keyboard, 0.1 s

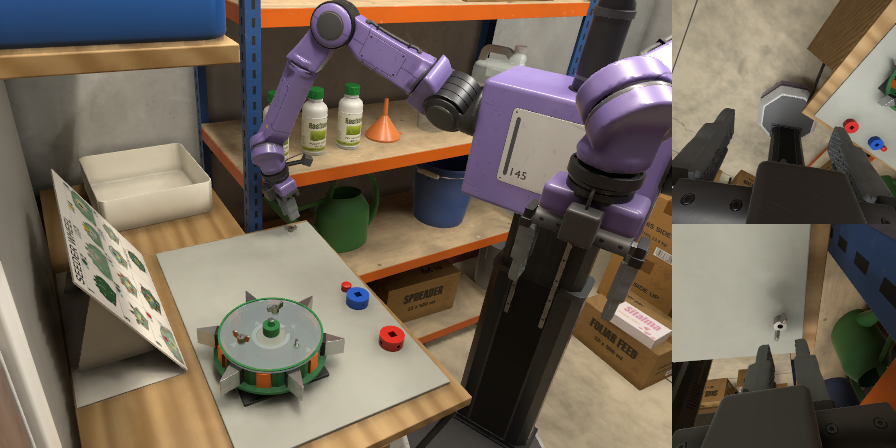R -75 702 1201, 27 94 20, -59 0 81, 23. L 283 348 467, 0 100 0, -79 0 61, 94. Base. Camera 770, 4 52 85, 100 -7 0

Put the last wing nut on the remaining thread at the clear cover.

R> f1 e1
